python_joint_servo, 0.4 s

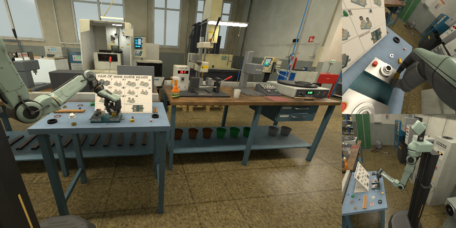R joints 36 5 109 -30 -92 50, 420 -359 924, 0 0 -100, -5 -100 0, 10, tips 20 36 148, 21 76 150, 8 54 75, -14 51 67. Torso joints 733. Base. Camera -602 -560 1320, 92 -16 -37, -15 -99 5
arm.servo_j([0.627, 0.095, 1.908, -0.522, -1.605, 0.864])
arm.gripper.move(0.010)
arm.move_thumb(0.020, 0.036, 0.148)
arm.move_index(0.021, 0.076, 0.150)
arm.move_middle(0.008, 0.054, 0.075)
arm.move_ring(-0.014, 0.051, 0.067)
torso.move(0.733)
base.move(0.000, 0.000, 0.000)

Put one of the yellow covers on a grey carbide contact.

arm.gripper.move(0.011)
arm.move_thumb(0.020, 0.035, 0.148)
arm.move_index(0.021, 0.077, 0.150)
arm.move_ring(-0.014, 0.051, 0.068)
